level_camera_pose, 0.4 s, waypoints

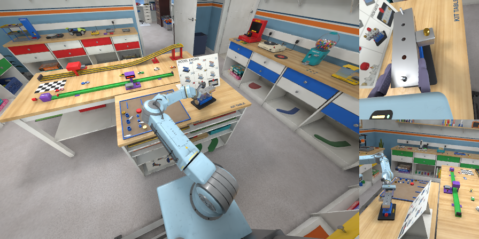R 177 579 771, 69 51 51, 59 1 -81, 51. Base. Camera 695, 0 75 66, 100 0 0
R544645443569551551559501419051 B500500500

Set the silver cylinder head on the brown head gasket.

R539645431574551543550500414042
